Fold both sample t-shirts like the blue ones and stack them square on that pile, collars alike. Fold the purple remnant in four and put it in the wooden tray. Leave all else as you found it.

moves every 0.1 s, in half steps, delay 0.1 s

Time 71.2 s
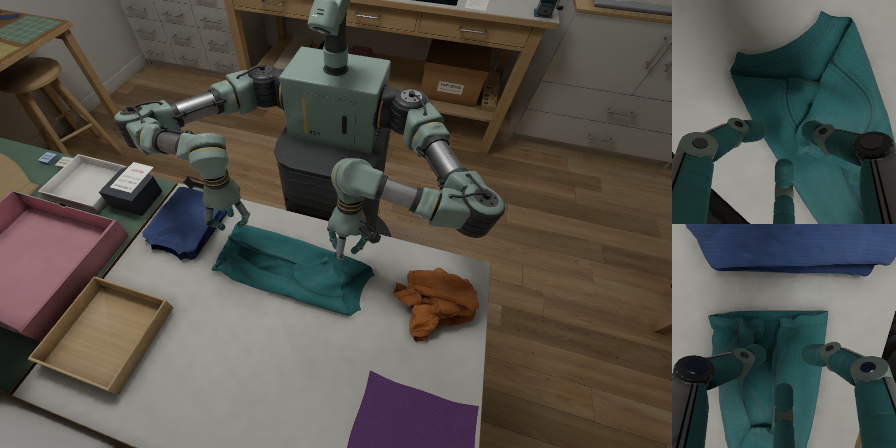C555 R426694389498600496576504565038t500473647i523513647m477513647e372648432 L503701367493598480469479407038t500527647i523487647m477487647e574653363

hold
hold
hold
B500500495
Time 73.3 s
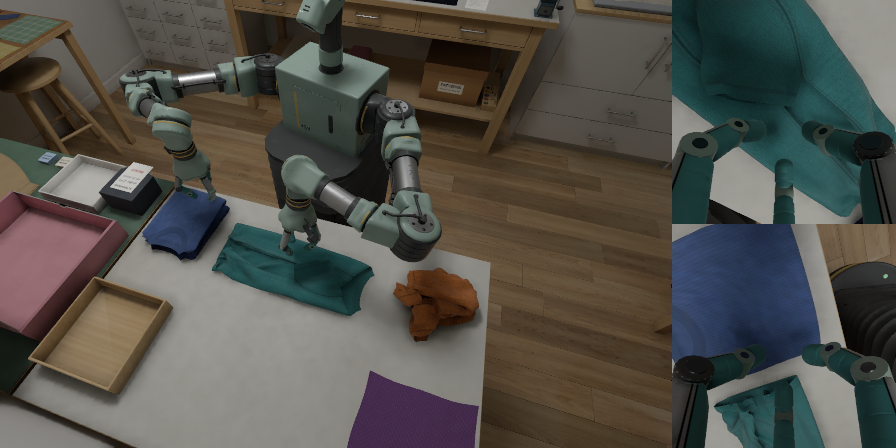C555 R403693414500600500594500535038t500473647i523513647m477513647e363646470 L471701372488598483445479419038t500527647i523487647m477487647e538653348

R506498498498516500500 L490494490504496498500
R508498496498522500500 L482494484506494498500
R508498494498526500500 L480494480506494496500
R510498494498528500500 L478494478506494496500
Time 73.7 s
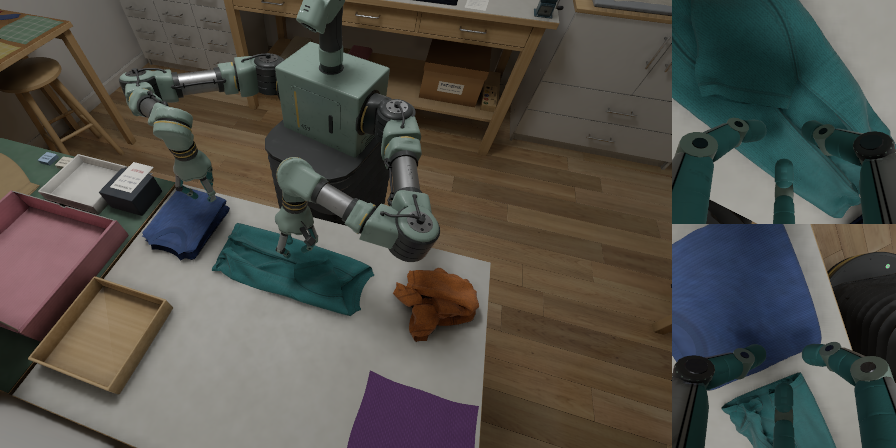C555 R403693413500600499597500526038t500473647i523513647m477513647e363646470 L469701370490598485446482417038t500527647i523487647m477487647e537653348

R510498492498530500500 L476492478506494496500
R512498492496532498500 L474492479508492498500
R510500492496536498500 L472494479508492496500t500501500
R512500492496538498500 L470494477510492496500
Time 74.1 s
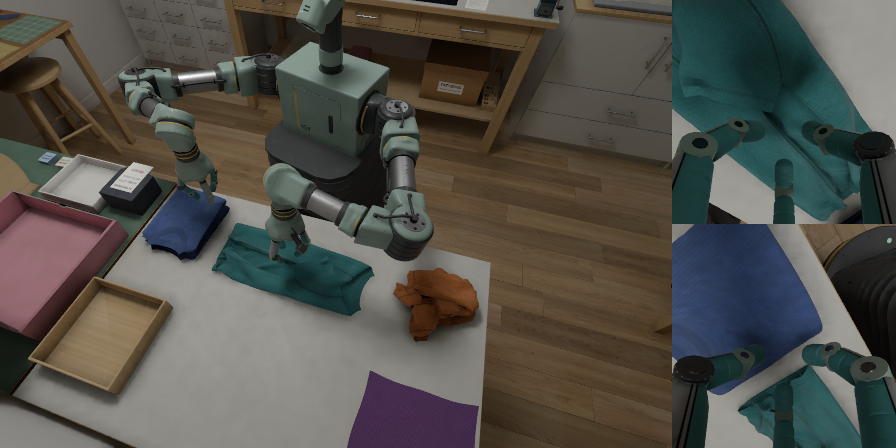C555 R405694411500600498600500507038t500473647i523513647m477513647e364644468 L464700366493599489450487415038t500527647i523487647m477487647e534652348

R514500492498538500500 L468494477508492496500
R514500492498540500500 L468494479510492496500
R516500490496542500500t500499500 L468496479510490496500
R516502490496544498500 L466496481510490496500
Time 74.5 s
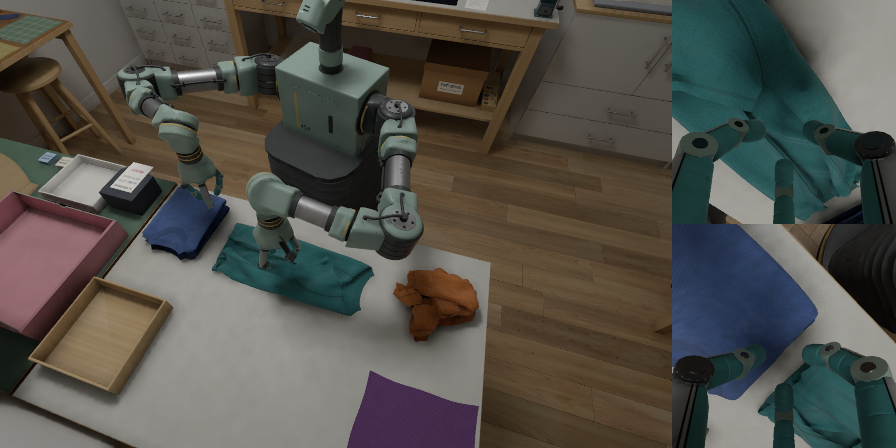C555 R407694409500600496598500483038t500473647i523513647m477513647e365642467 L458699361496600495454494412038t500528647i523487647m477487647e529651348

R516502490496544498500 L464496483510490496500i501499500m499499500
R516502492496544498500 L464496487510490494500
R516502490496544500500e508494484 L464496491510490494500
R518504490496546500500e508498482 L466496497510490494500
